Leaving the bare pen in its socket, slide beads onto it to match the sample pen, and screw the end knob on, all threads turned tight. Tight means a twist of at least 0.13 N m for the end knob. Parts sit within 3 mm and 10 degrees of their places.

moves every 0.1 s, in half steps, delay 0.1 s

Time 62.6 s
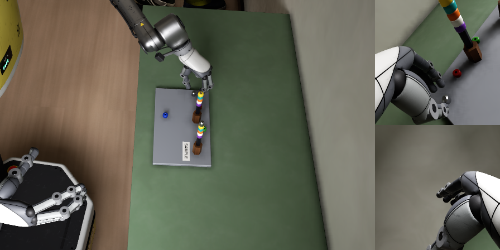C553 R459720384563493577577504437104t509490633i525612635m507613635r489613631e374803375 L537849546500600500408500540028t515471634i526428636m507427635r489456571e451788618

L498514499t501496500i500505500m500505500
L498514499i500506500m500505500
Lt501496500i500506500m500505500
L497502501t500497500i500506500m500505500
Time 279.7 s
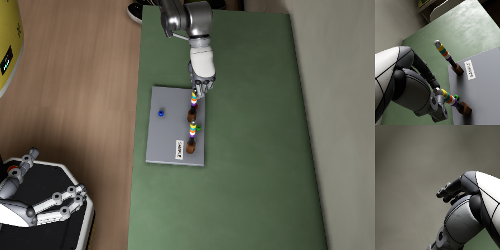C553 R459720384563493577577504437104t509490633i525612635m507613635r489613631e374803375 L535822521500600500472500596003t518462623i518434624m507451567r489454560e480752615

Lt500503500i500497500
L499498502t499508499i500494499m500501504r500501503
Li499495499m500501506r500501506
Lt499504500i499498500m500500506r500501506
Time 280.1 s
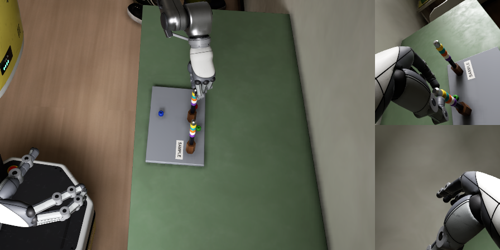C553 R459720384563493577577504437104t509490633i525612635m507613635r489613631e374803375 L535822521500600500472500596010t517467622i518429624m507452570r489454562e480752615

Lm499500507r500501506
Li500501500m499500506r500501505
Lm500501505r500501504
Lm500500502r500501502
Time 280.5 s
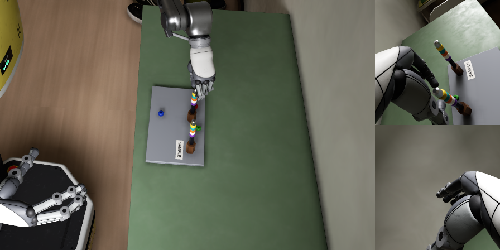C553 R459720384563493577577504437104t509490633i525612635m507613635r489613631e374803375 L535822521500600500472500596013t516470622i518428624m506453578r489456569e480752615

Lm500500501
hold
L496498501m500500501
L494498500500494500500
L494498500500468500500
L496498501500440500500
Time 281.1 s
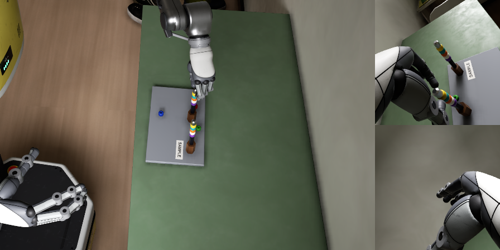C553 R459720384563493577577504437104t509490633i525612635m507613635r489613631e374803375 L535822521500600500468500595013t516470622i518429624m507453580r489457571e479753616

L496498501500424500500
L496500501499424497500
L498498499499450497500
L500498500501480498500
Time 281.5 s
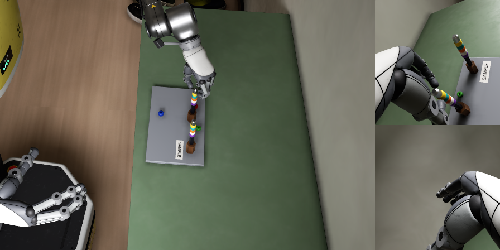C553 R459720384563493577577504437104t509490633i525612635m507613635r489613631e374803375 L534822521499600500430499571013t516470622i518429624m507453580r489457571e474763616

hold
hold
L497500501
Lt500498500i500502500
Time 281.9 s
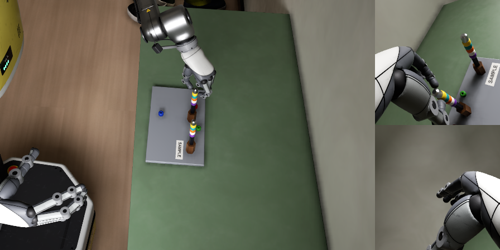C553 R459720384563493577577504437104t509490633i525612635m507613635r489613631e374803375 L534822521500600500424500565013t516470622i518429624m507453580r489457571e473766615

Lt501495500i501505500
Lt501495500
Lt501495500i501505500
Lt501495500i500505500
Lt501495500i500505500
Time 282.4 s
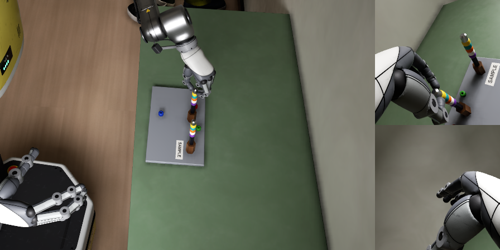C553 R459720384563493577577504437104t509490633i525612635m507613635r489613631e374803375 L534822521500600500424500565004t517464622i519434624m507453580r489457571e473766615

Lt501495500i500503500
Lt501490496i502511495m500500499r500500499
Lt502479490i504521487m500500496r500500497
Lt503471484i506528480r500500497
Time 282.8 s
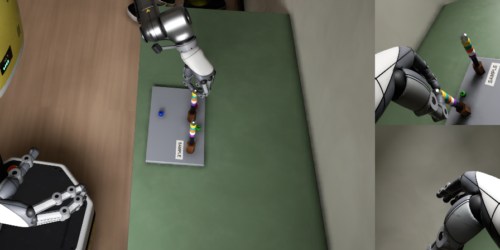C553 R459720384563493577577504437104t509490633i525612635m507613635r489613631e374803375 L534822521500600500424500565000t518461623i519436624m507453580r489457571e473766615

Lt503471484m500500497r500500497
Lt504470484i506530480m500500497r500500497
Lt504470484m500500497r500500497
Lt504470484m500500497r500499497
